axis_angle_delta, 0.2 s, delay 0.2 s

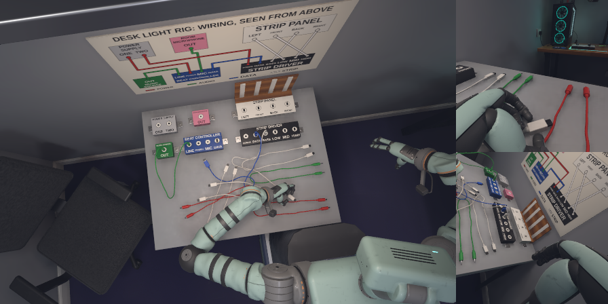R 420 -166 256, -1 0 -100, 82 58 0, 81, tips 13 -10 103, 18 89 104, 3 90 105. L 328 106 4, -48 -51 -72, -73 69 0, 13, tips 14 -21 90, 14 -58 92, 5 -37 63. Base. Camera 352 335 1150, 17 -1 -99, -14 -99 -2

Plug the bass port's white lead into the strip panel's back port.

right position: 0.0 0.0 0.0; thumb: 0.0 0.0 0.0; index: 0.0 0.0 0.0; middle: 0.0 0.0 0.0
left position: 0.1 0.0 -0.1; rotation: 0.72 -0.47 0.52 0.1; gripper: 0.7; thumb: 0.0 -0.5 0.0; index: 0.0 0.5 0.0; middle: 0.0 0.0 0.0
base: 0.0 0.0 0.0
